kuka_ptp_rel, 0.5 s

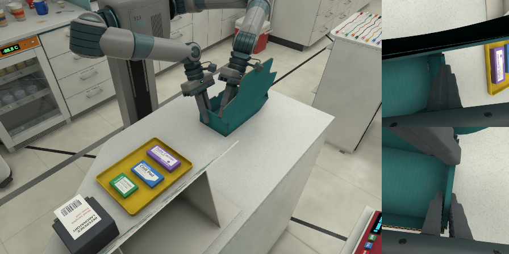R joints 110 27 -116 114 -107 67 -94, 643 -106 37, 43 -2 -90, 8 -100 6, 11. L joints 104 14 -108 80 114 -48 65, 704 -95 88, 15 -51 -85, 7 -85 52, 0. Torso joints 636. Base. Camera 1212 -675 718, -57 48 -67, 66 75 -2

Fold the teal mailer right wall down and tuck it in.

R: PTP_REL {A1 -0.06, A2 0.22, A3 0.10, A4 -0.04, A5 0.12, A6 -0.26, A7 -0.17}
R: GRIP(8.5)
L: PTP_REL {A1 0.13, A2 -0.02, A3 0.19, A4 -0.18, A5 0.16, A6 -0.30, A7 -0.37}
